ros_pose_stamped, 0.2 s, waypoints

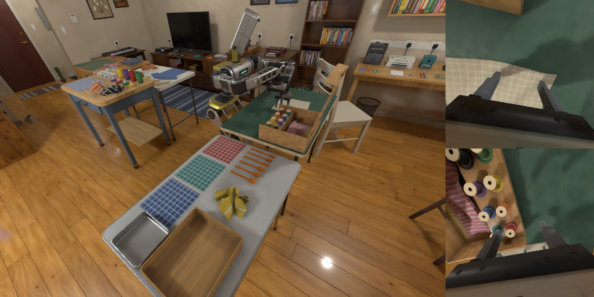R 418 -83 162, 0 0 -100, -100 -2 0, 78. L 389 117 24, 0 1 -100, -100 -2 0, 78. Base. Camera 899 -1178 728, -52 57 -63, 78 63 -7
right_pose: {position: {x: 0.4176, y: -0.0826, z: 0.1615}, orientation: {x: -0.713, y: 0.702, z: -0.002, w: 0.000}}
right_gripper: {position: 0.0776}
left_pose: {position: {x: 0.3892, y: 0.1166, z: 0.0238}, orientation: {x: -0.715, y: 0.699, z: 0.001, w: 0.003}}
left_gripper: {position: 0.0781}
base: {forward: 0.0000, left: 0.0000, turn_left: 0.000}

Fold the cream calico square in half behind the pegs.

right_pose: {position: {x: 0.4247, y: -0.0313, z: 0.1560}, orientation: {x: -0.713, y: 0.701, z: -0.002, w: 0.000}}
left_pose: {position: {x: 0.4002, y: 0.1592, z: 0.0411}, orientation: {x: -0.716, y: 0.698, z: -0.001, w: 0.004}}
base: {forward: 0.0000, left: 0.0000, turn_left: -0.001}
